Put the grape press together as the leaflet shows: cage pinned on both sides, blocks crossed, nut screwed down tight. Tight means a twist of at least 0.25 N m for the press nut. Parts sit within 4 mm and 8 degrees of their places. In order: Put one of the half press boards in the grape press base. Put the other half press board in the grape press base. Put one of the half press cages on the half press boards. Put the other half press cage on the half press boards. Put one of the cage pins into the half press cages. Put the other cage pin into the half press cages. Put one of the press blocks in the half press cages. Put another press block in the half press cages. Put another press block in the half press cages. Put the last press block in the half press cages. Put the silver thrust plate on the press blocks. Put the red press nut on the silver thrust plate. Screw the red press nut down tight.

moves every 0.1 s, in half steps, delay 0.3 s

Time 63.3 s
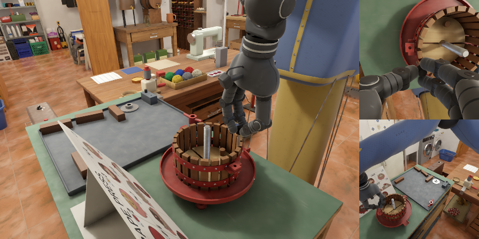C530 R533575364495599516451483585000t500488676i515511678m485509677e525453456

hold
R502498503498500501500
hold
hold
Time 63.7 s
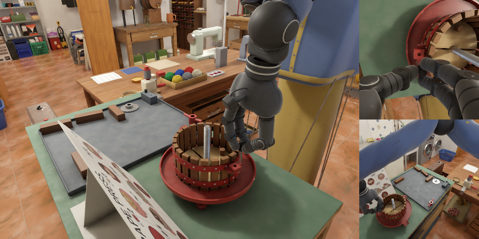C530 R533583362495599515448484584000t500488676i515511678m485509677e525457453

hold
hold
R501498504
hold
R501498504
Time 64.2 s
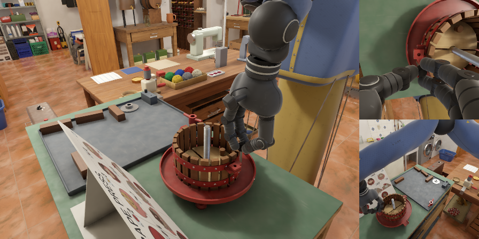C530 R533583362494599514448485584000t500488676i515511678m485509677e525457453

hold
R501498502
hold
R494498499498500494500
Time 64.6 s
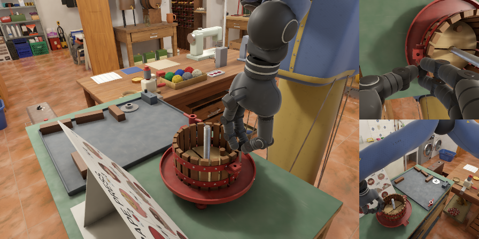C530 R533583363494599514448485584000t500488676i515511678m485509677e524457454

R483500493497500482500
R478502493498500480500
R486504498498500487500
R500502500
R506502501
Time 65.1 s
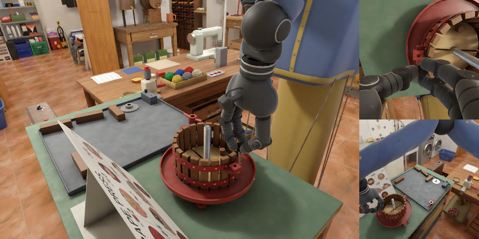C530 R532583362499599514447488584000t500488676i515511678m485509677e521459455

R506504501
R503506500
R500504500
R501502502
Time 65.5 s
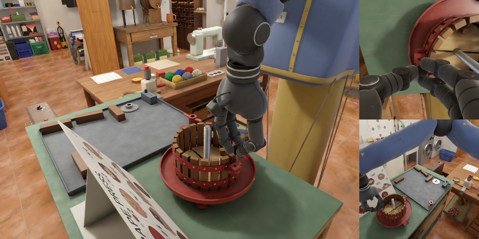C530 R530584361505599513447492584000t500488676i515511678m485509677e518461456

hold
hold
hold
R501496502
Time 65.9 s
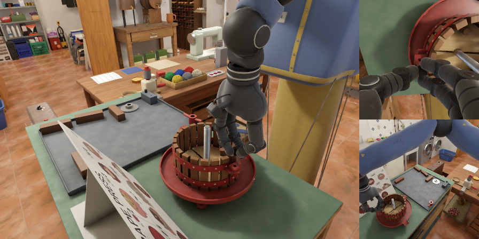C530 R530585361505599513447492584000t500488676i515511678m485508677e517462456

R503490500
R506488505
R510486507
R509490506
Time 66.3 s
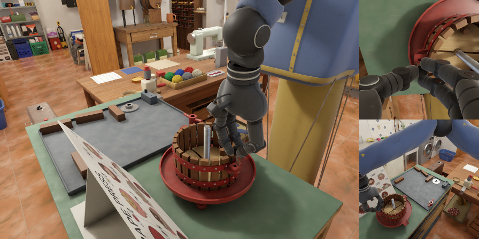C530 R530585361505599513447492584000t500489676i515511678m485508677e517462456

hold
hold
hold
hold
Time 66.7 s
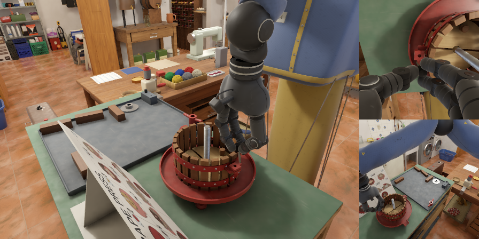C530 R531583362505599513447492584000t500489676i515511678m485508677e517460457

R499500498497502502500
R497504495496502505500
R498504497496500505500
R502504499
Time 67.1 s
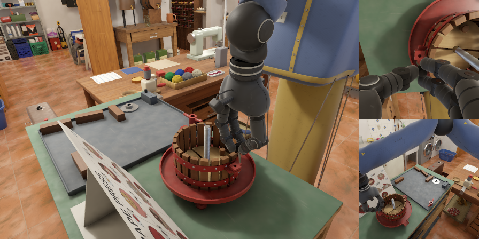C530 R531583362505599513447492584000t500489676i515511678m485508677e517460457

R503502500
R501504502
R501506502
R501506502
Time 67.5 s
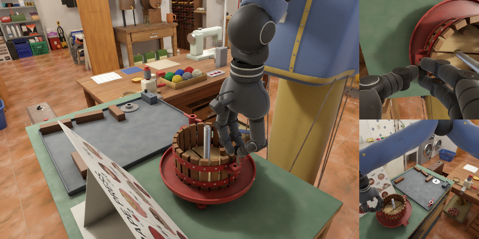C530 R530585361502599510447492585000t500489676i515511678m485508677e517460457

hold
hold
R503498500
R504492502m500498499
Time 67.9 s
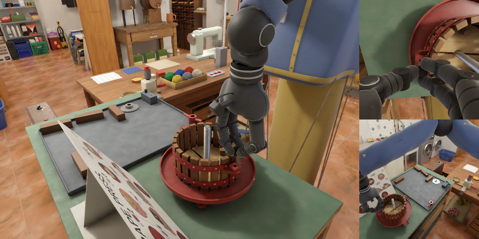C530 R530585361502599510447492585000t500489675i515511678m485508677e517461457

R508488504i500497499
R510486507
Rt500506497m500497499
hold
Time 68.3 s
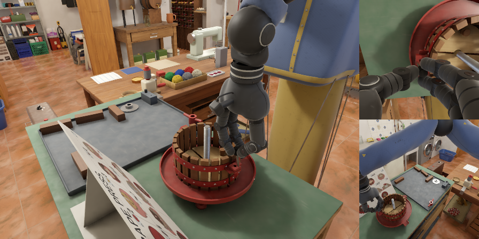C530 R530585361502599510447492585000t500489675i515511678m485509677e517461457

R501498502
R503498500
hold
hold
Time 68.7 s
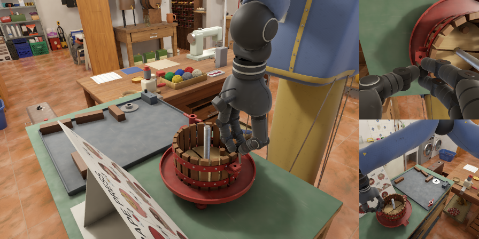C530 R531584362502599510447492585000t500490675i515512678m485509677e517460457

hold
R503496500
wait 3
R503500500494500509500
R503502500489500515500
R501502502491500511500
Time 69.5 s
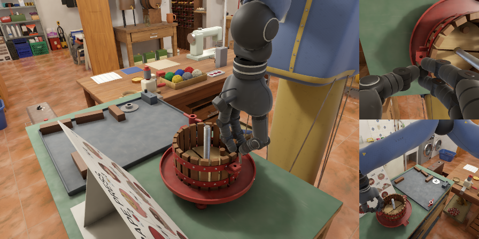C530 R531583361502599510447492585000t500490675i515512678m485509677e517459457

R501502502496500505500
R503504500
R503506500
R501506502
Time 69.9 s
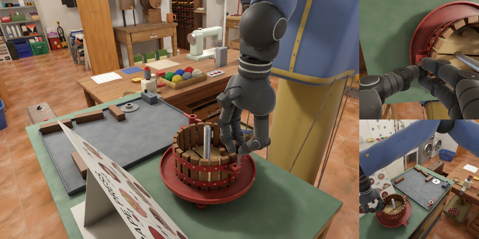C530 R531584361495600505448493585000t500490675i515512678m485509677e516458459

R501506502
hold
hold
hold
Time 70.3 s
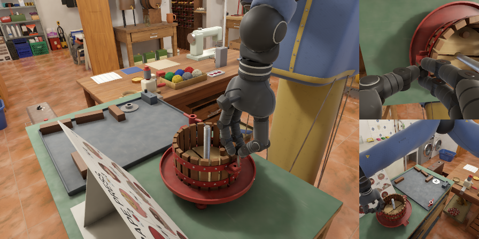C530 R531585361495600505448493585000t500490675i515512678m485509677e516458458

R503498500
R504492502
R507488503
R508486504
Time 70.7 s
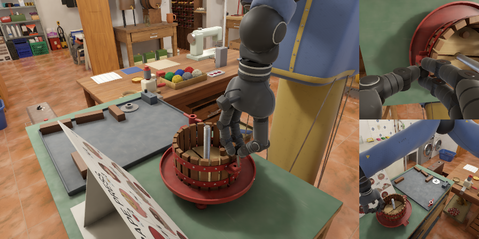C530 R531586361495600505448493585000t500491674i515512678m485509677e516459458

hold
R504494502
hold
hold
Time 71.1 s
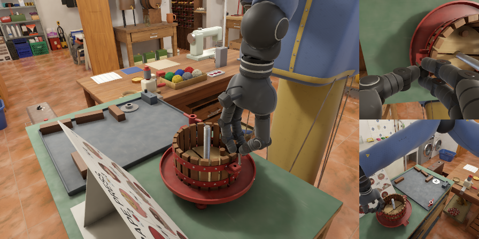C530 R532584361495600505448493585000t500490674i515512679m485509677e516458459

R500500500500500510500e522494489
R497502500500500517500
R500504500500498514500
R501504502
R501504502
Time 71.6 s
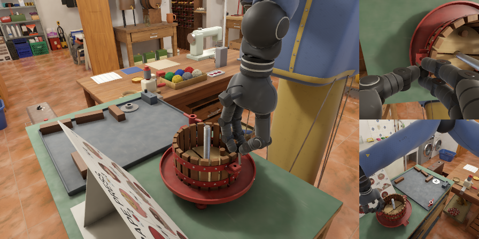C530 R531584361493600505448492585000t500490674i515512679m485509677e518457458

R500504503
R501506502
R501506502
hold
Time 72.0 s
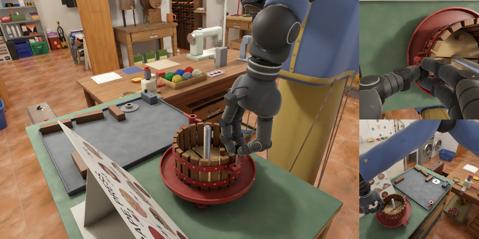C530 R531585361487599506448488585000t500490674i515512679m485509677e521456456

hold
hold
R504498502
R504492502
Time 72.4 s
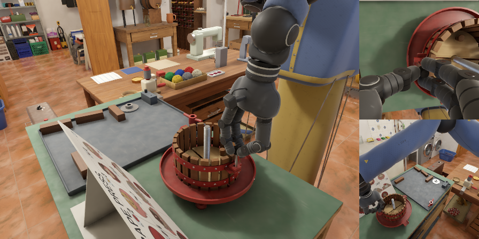C530 R531586361486599505448488585000t500491674i515512679m485509677e521456456

R507488503
R510486503
R510490503
hold
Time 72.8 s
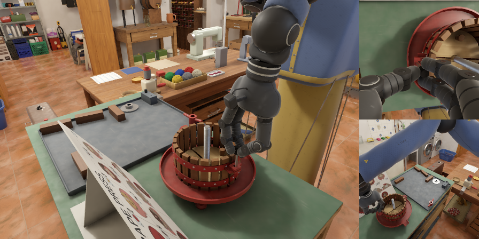C530 R531585361487599506448488585000t500491674i515512679m485509677e521456456

hold
hold
hold
R494500499510502503500
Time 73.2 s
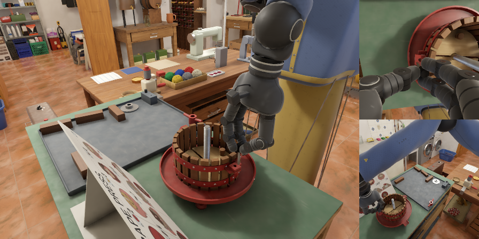C530 R532584361487599505448488585000t500491674i515512679m485509677e522455457

R490504497519502506500
R495504493
R500504497507500503500
R498502504
R501504504
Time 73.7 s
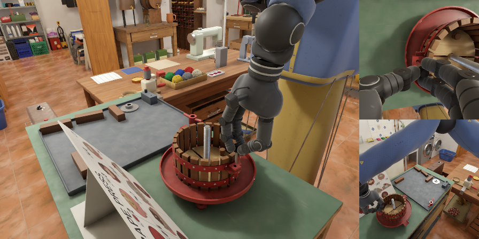C530 R531584361485598512449482584000t500491674i515512679m485509677e527456452

R500504503
R501506502
hold
hold
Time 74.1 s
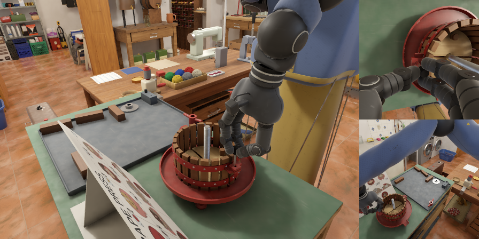C530 R530586361484598515449479584000t500491674i515512679m485509677e530458450

hold
hold
hold
hold
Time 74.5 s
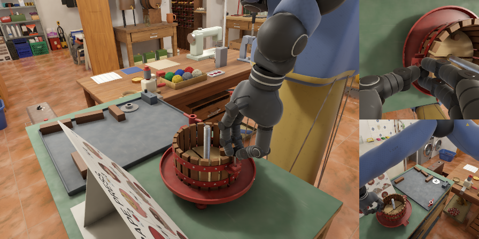C530 R530587361484598515449479584000t500491674i515512679m485509677e530458450

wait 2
R501502504
R501506504
R501508502
R501506502
R501504502
hold
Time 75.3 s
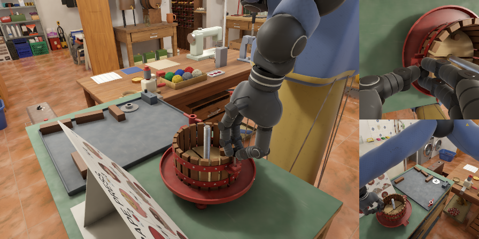C530 R530588361484598515449479584000t500491674i515512679m485509677e529459450

hold
hold
R501504502
R501510502
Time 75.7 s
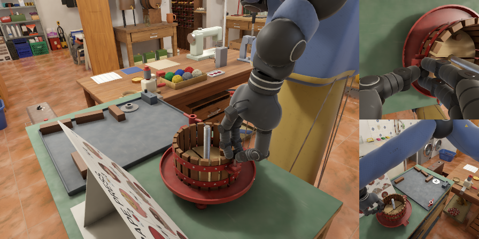C530 R530589361484598515449479584000t500491674i515512679m485509677e529460450

R501510502
R501504502
R501502502
hold
R501500502
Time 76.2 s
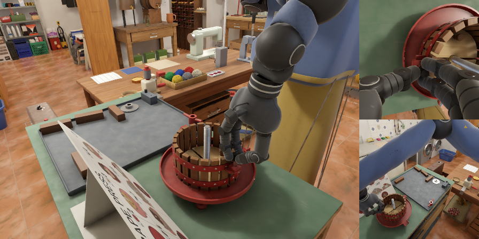C530 R530591361484598515449479584000t500491674i515512679m485509677e529461449

hold
hold
hold
Rt500497500i500503500m500494498
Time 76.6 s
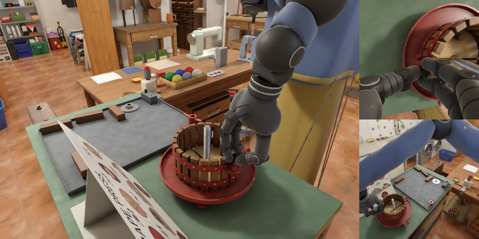C530 R530591361484598515449479584000t500491674i515512679m485509677e529461449

hold
Rt500497500
Rt500497500i500503500m500497499
Rt500497500m500498499
Rt500496500i500503500m500497499
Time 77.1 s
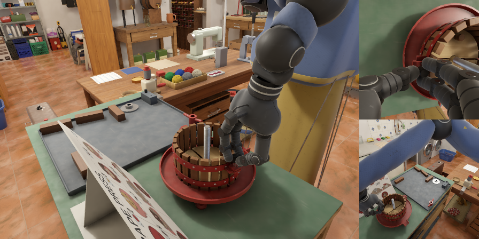C530 R530591361484598515449479584000t500488674i515515679m485505676e529461449

Rt500496500m500497498
Rt500495501i500503500
Rt500495501m500499499
Rt500496502i500503500
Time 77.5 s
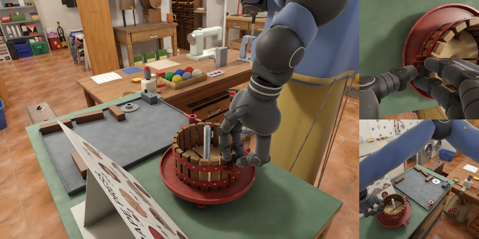C530 R530592361484598515449479584003t500484674i515518679m485502675e529461449

hold
Ri500502499
R502496503i500503499
R502486503i500502499
